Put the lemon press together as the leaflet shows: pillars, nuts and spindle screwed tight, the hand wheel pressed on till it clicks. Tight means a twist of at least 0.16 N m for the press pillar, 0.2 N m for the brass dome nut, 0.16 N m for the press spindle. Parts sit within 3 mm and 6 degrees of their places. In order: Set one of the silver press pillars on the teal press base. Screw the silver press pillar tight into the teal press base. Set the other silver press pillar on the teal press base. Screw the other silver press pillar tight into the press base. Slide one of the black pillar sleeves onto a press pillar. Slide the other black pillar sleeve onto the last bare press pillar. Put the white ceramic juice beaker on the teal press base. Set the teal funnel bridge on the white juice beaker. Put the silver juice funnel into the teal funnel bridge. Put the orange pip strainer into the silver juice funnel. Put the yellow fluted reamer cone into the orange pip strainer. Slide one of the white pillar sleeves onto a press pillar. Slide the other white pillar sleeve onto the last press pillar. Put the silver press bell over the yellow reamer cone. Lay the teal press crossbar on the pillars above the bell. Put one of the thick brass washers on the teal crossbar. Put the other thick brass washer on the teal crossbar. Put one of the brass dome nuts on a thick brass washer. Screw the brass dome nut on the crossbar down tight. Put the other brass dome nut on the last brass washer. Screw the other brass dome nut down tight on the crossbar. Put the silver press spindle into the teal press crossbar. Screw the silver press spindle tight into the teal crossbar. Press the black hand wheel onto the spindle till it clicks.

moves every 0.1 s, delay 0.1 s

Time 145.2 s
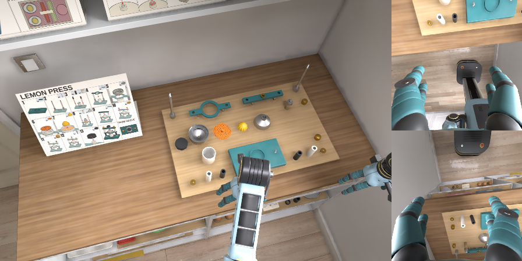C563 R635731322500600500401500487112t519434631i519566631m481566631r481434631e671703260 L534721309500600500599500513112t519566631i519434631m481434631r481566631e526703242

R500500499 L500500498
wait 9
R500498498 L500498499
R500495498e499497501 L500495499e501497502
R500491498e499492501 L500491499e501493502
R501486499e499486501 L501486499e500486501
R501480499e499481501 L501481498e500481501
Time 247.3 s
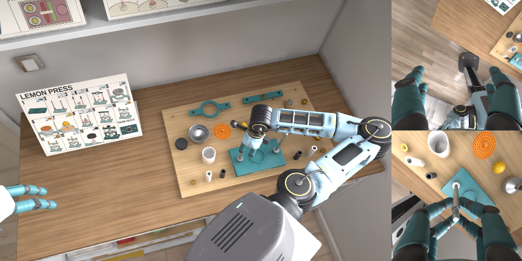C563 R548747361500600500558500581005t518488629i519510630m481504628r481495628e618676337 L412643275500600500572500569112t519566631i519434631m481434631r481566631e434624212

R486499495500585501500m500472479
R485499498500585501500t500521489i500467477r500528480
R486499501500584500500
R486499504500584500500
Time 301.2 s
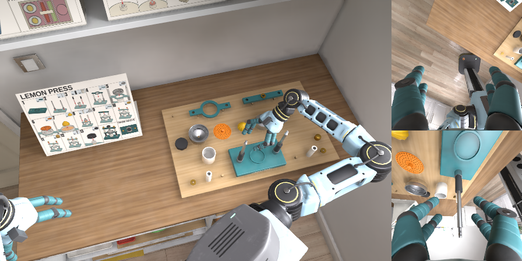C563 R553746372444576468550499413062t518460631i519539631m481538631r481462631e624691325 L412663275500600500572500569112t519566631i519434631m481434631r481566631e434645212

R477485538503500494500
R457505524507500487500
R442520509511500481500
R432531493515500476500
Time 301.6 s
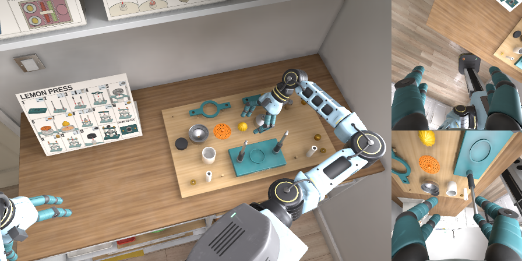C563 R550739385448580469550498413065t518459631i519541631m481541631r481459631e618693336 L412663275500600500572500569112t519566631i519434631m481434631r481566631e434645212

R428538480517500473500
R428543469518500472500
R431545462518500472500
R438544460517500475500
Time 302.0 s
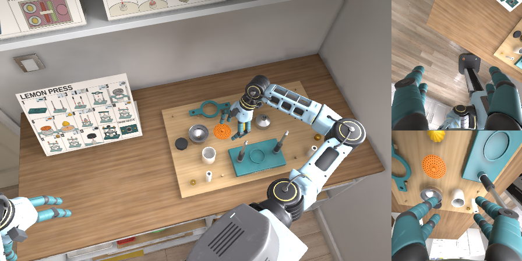C563 R530751381473595481550497413066t518459631i519541631m481541631r481459631e608697349 L412663275500600500572500569112t519566631i519434631m481434631r481566631e434645211

R448542462515500480500e439529537
R463539470511500487500e454525524
R478534480e469515514
R490524488503500497500e485510506
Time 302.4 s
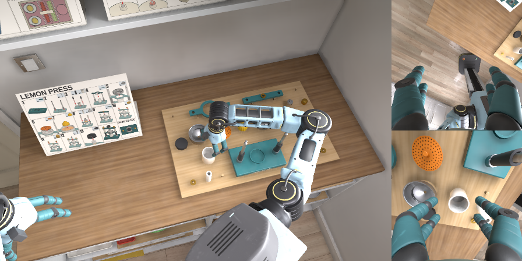C563 R514765370497600497550499413066t518459631i519541631m481541631r481459631e591706361 L412663275500600500572500569112t519566631i519434631m481434631r481566631e434645211

hold
hold
hold
hold
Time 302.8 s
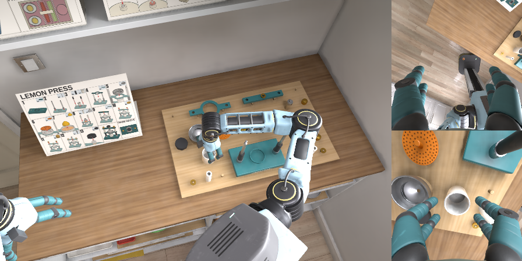C563 R511771368500600499550500413066t518459631i519541631m481541631r481459631e587709362 L412663275500600500572500569112t519566631i519434631m481434631r481566631e434645211

hold
hold
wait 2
R502509499
R502518499
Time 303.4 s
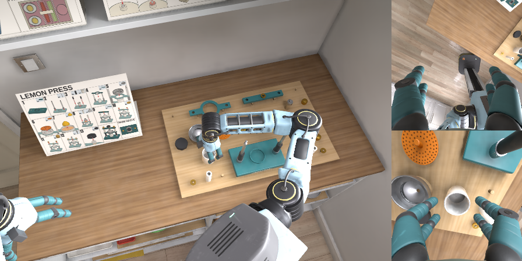C563 R511771368500600499550500413066t518459631i519541631m481541631r481459631e587709362 L412663275500600500572500569112t519566631i519434631m481434631r481566631e434645211

R502524499
R501523499
R501516499
hold
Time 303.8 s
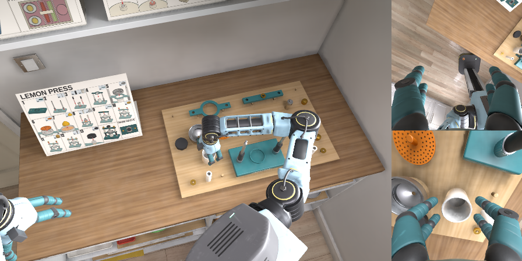C563 R511777368500600499550499413066t518459631i519541631m481541631r481459631e587710362 L412663275500600500572500569112t519566631i519434631m481434631r481566631e434645211

R501503499
Rt500506500i500494500m500494500r500506500
Rt500512500i500488500m500488500r500512500
Rt500512500i500488500m500488500r500512500
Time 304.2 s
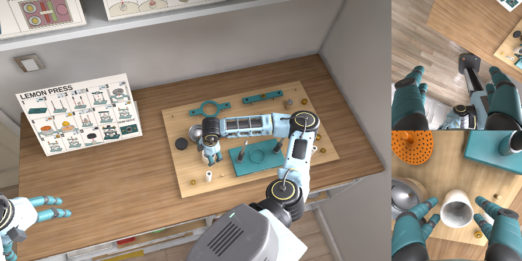C563 R511779368500600499550499413064t518460631i519540631m481540631r481460631e587711362 L412663275500600500572500569112t519566631i519434631m481434631r481566631e434645211

Rt500504500i500496500m500496500r500504500
Rt500504499i500493499m500493499r500507499
Rt500509498i500486497m500486497r500514497
Rt500514496i500478494m500479494r500521494
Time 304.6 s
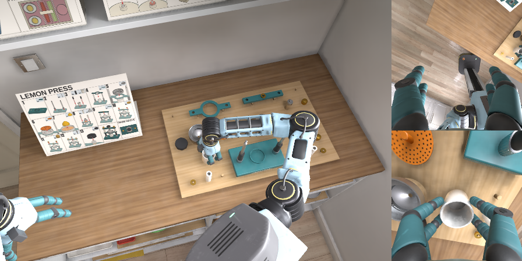C563 R511779368500600499550500413044t518470631i519530631m481530631r481470631e587711362 L412663275500600500572500569112t519566631i519434631m481434631r481566631e434645211

Rt500513497
Ri500481495m500482495
Rr500518495
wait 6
R502488502
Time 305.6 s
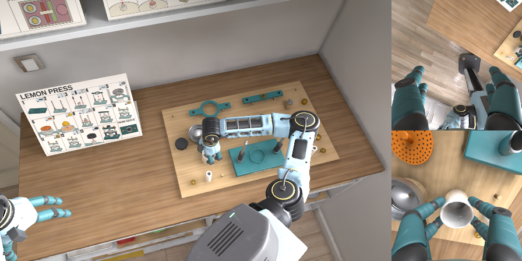C563 R511779368500600499550500413038t519473630i519527631m481527631r481473630e587711362 L412663275500600500572500569112t519566631i519434631m481434631r481566631e434645211

R504477508
R512469525500498500500
R522467542500496500500
R535469557500493500500
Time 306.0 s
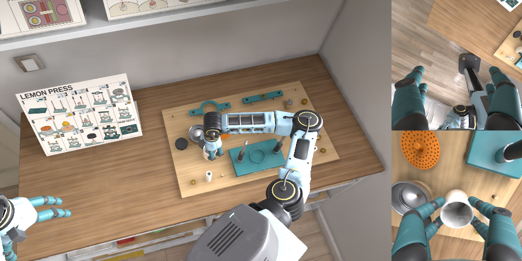C563 R513773372500600499550500414038t519473630i519527631m481527631r481473630e588709362 L412663275500600500572500569112t519566631i519434631m481434631r481566631e434645211

R547473563500492500500
R559477557501491500500
R570482543501491500500
R576487516501490500500
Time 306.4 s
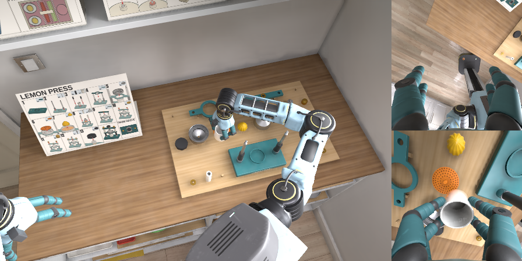C563 R527765390499600499558499418038t519473630i519527631m481527630r481473630e595705359 L412663275500600500572500569112t519566631i519434631m481434631r481566631e434645211

R578492489501490499500
R572496462501490499500e553471446
R564499443500491499500e548468439
R550503435499493500500e541472438
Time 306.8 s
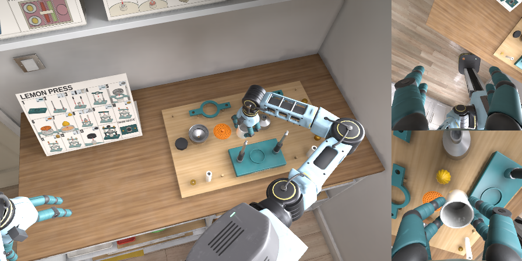C563 R550763389500600501566501425038t519473630i519527631m481527631r481473630e610696347 L412663275500600500572500569112t519566631i519434631m481434631r481566631e434645211

R538506436499494500500
R524511452
R513514469
R505513484
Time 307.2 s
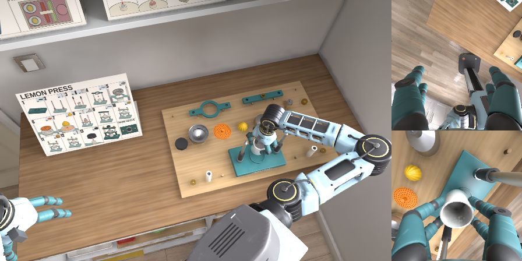C563 R563765371500600501570501429038t519473630i519527631m481527631r481473630e622688329 L412663275500600500572500569112t519566631i519434631m481434631r481566631e434645212

R502508493
hold
hold
hold
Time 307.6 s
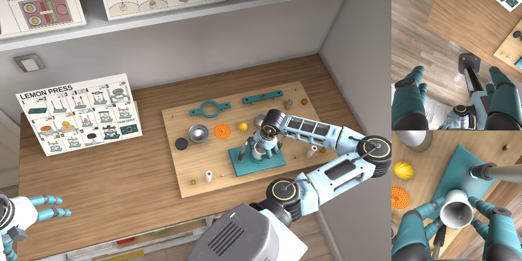C563 R563768369500600500571500429038t519473630i519527631m481527631r481473630e622687327 L412663275500600500572500569112t519566631i519434631m481434631r481566631e434645212

hold
L500500498
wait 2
R499503497
R499506496
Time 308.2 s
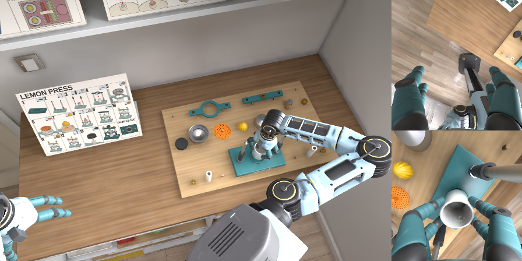C563 R563768369500600500571500429038t519473630i519527631m481527631r481473630e622687327 L412663275500600500572500569112t519566631i519434631m481434631r481566631e434645211

R499509496
R500510498
R500510499
R500510499
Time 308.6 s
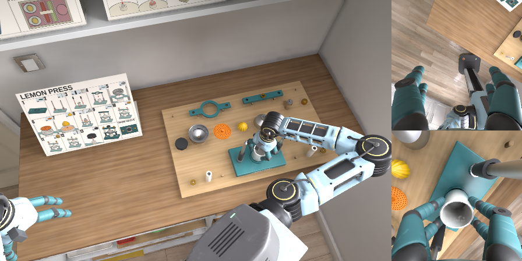C563 R563771368500600500571500429038t519473630i519527631m481527631r481473630e622687328 L412663275500600500572500569112t519566631i519434631m481434631r481566631e434645211

R500507498
R500504498
hold
hold
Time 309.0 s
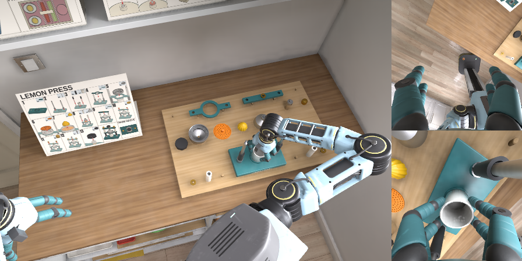C563 R563773368500600500571500429038t519473630i519527631m481527631r481473630e621687329 L412663275500600500572500569112t519566631i519434631m481434631r481566631e434645211

hold
R500500499t500506499i500490498m500491498r500509498
R500500499500499500500t500501500i500499500m500501500r500499500
Rt500498500i500502500m500502500r500498500
R500498499t500496500i500504500m500504500r500496500
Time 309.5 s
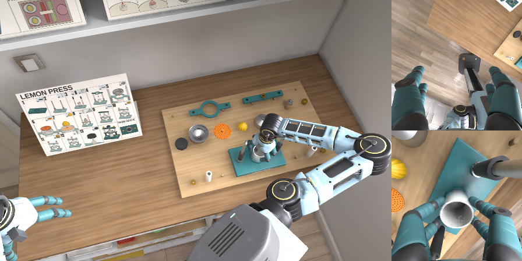C563 R563773368500600500571500430040t519472630i519529631m481528631r481471630e621687329 L412663275500600500572500569112t519566631i519434631m481434631r481566631e434645211

R500488499500500500500t500492500i500508500m500508500r500492500
R499476500500501500500t500497500i500503500m500503500r500497500
R496466505t500488500i500513500m500513500r500487500
R489461512t500478501i500522501m500522501r500478501
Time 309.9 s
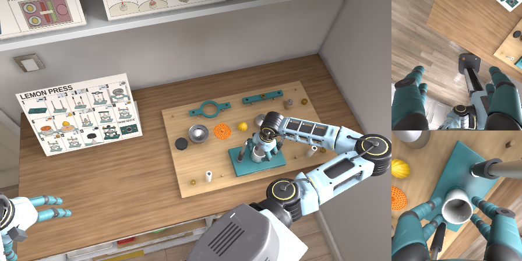C563 R563769368500600500571500429052t519466630i519534631m481534631r481466631e622687329 L412663275500600500572500569112t519566631i519434631m481434631r481566631e434645211

R477464528t500477500i500524500m500524500r500476500
R465470543500499500500t500484500m500517500r500483500
R455480555
R449488561500498500500
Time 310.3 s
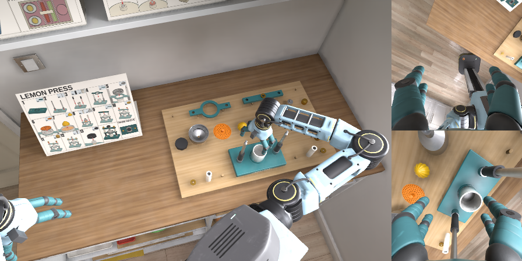C563 R556759377500600499571499429099t519442631i519557631m481557631r481443631e619689334 L412663275500600500572500569112t519566631i519434631m481434631r481566631e434645211

R446496564
R445502564
R445508563501499501500e436531549
R446512563501498501500e431527542
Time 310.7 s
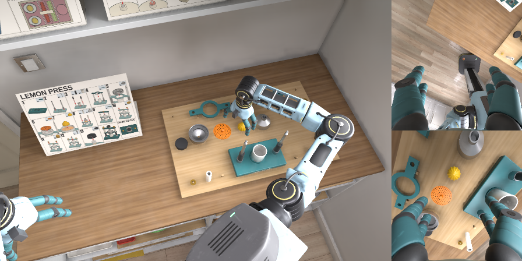C563 R540758397500600498572498431102t519441631i519559631m481559631r481441631e605699352 L412663275500600500572500569112t519566631i519434631m481434631r481566631e434645211

R446518562e425523536
R448523561502498500500
R452532556
R458539549
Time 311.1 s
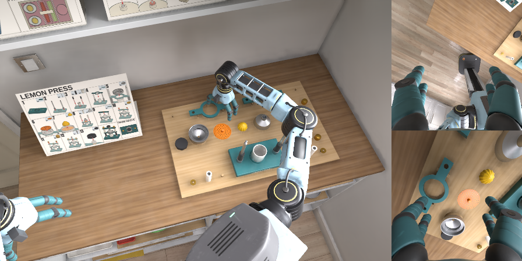C563 R523763417499600497573498432102t519441631i519559631m481559631r481441631e582707364 L412663275500600500572500569112t519566631i519434631m481434631r481566631e434645211

R471541533503499499500
R483538518
R493526507
R499515502
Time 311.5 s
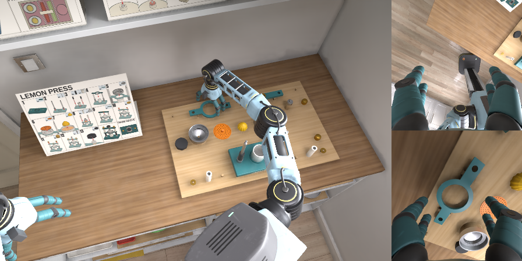C563 R514775427500600497574498433102t519441631i519559631m481559631r481441631e561712367 L412663275500600500572500569112t519566631i519434631m481434631r481566631e434645211

hold
hold
hold
hold
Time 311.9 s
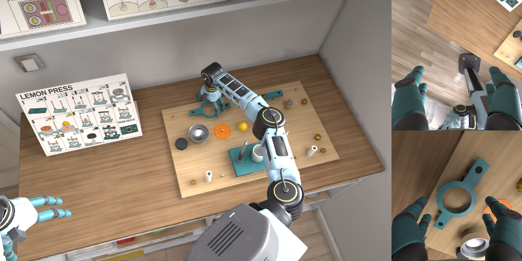C563 R514778428500600499574499433102t519441631i519559631m481559631r481441631e559713367 L412663275500600500572500569112t519566631i519434631m481434631r481566631e434645211

hold
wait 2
R501509499
R502518500501500500500
R502524500
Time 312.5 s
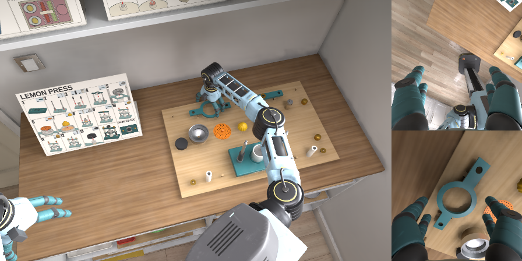C563 R514778428500600499574499433102t519441631i519559631m481559631r481441631e559713367 L412663275500600500572500569112t519566631i519434631m481434631r481566631e434645211

R501523499
R501516499
hold
hold
